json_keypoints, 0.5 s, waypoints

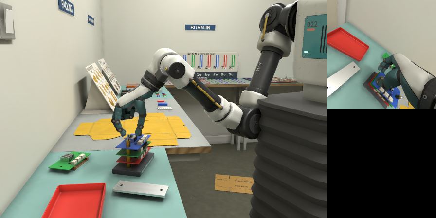R 504 -246 946, 1 0 -100, 92 -39 0, 25, tips 15 27 125, 23 67 126, 6 67 125, -10 40 66, -22 39 60. Base. Camera 757 500 1190, -42 -88 -22, -90 43 0
{"arm": {"points": [503.0, -246.4, 1066.1, 483.0, -237.1, 946.0, 524.4, -254.5, 946.2], "thumb": [15.1, 27.0, 124.8], "index": [23.4, 66.9, 125.9], "middle": [6.5, 67.0, 125.4], "ring": [-10.2, 40.5, 66.1], "little": [-21.5, 38.8, 60.0]}, "base": [0.0, 0.0, 0.000]}

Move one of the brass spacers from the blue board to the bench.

{"arm": {"points": [500.1, -281.4, 1062.2, 482.3, -266.6, 942.4, 517.2, -294.9, 942.1], "thumb": [15.2, 27.0, 124.8], "middle": [6.5, 67.2, 125.5], "ring": [-10.3, 40.8, 65.4], "little": [-21.2, 38.8, 60.1]}, "base": [-0.1, 0.4, 0.001]}
